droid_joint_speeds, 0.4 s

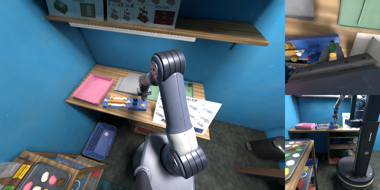R joints -34 53 86 0 41 -167, 449 268 894, 0 1 -100, 37 -93 0, 22. Torso joints 591. Base. Head 14 56. Camera 10 172 1605, 54 13 -83, 24 -97 0

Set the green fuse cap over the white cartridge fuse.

[0.00, 0.11, -0.03, 0.00, -0.08, 0.05, 1.00, 0.000, 0.000, 0.000, 0.000, 0.00, 0.00]
